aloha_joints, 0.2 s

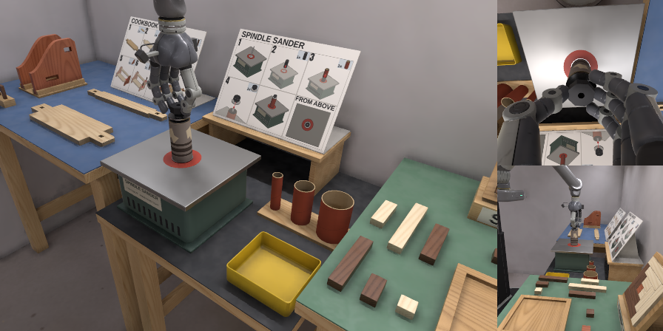R joints 25 56 44 101 -67 54 -62, 611 75 1043, 0 0 -100, -5 100 0, 34, tips 0 -28 176, 30 22 177, 0 30 179, -30 22 177. Torso joints 995. Camera 129 -654 1399, 60 60 -53, 71 -70 3
[0.435, 0.975, 0.764, 1.757, -1.165, 0.941, -1.083, 0.23, 0.000, -0.028, 0.176, 0.030, 0.022, 0.177, 0.000, 0.030, 0.179, -0.030, 0.022, 0.177, 0.995]

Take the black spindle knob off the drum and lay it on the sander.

[0.461, 1.001, 0.807, 1.753, -1.221, 0.975, -1.376, 0.13, 0.000, -0.022, 0.174, 0.030, 0.022, 0.177, 0.000, 0.022, 0.177, -0.030, 0.022, 0.177, 0.996]
